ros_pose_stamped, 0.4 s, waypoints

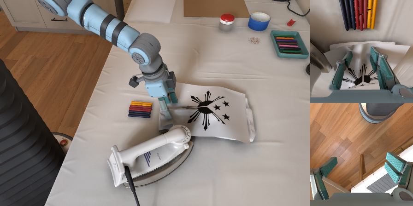R 454 -212 151, 0 0 -100, 0 100 0, 120. L 421 515 31, 17 22 -96, -69 72 5, 50. Camera 765 211 585, -53 38 -76, 61 79 -2
right_pose: {position: {x: 0.4542, y: -0.2121, z: 0.1505}, orientation: {x: 0.000, y: 1.000, z: 0.000, w: 0.000}}
right_gripper: {position: 0.1199}
left_pose: {position: {x: 0.4215, y: 0.5153, z: 0.0314}, orientation: {x: -0.366, y: 0.920, z: 0.075, w: 0.120}}
left_gripper: {position: 0.0496}

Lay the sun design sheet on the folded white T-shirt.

right_pose: {position: {x: 0.4544, y: -0.2116, z: 0.1505}, orientation: {x: 0.000, y: 1.000, z: 0.000, w: 0.000}}
left_pose: {position: {x: 0.4223, y: 0.5161, z: 0.0291}, orientation: {x: -0.366, y: 0.920, z: 0.075, w: 0.120}}
left_gripper: {position: 0.0644}
